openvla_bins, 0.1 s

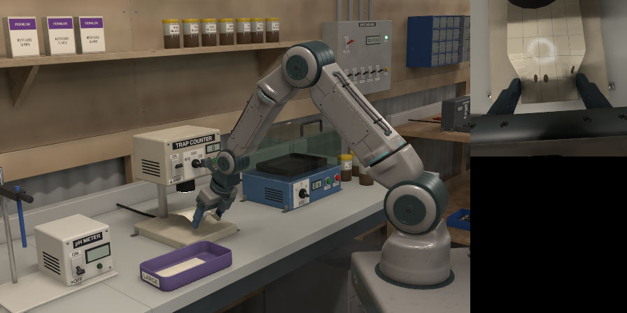R -81 181 1563, -34 77 55, 70 -18 69, 78. Camera 586, -4 -97 -22

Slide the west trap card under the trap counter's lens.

123 131 133 127 128 126 178
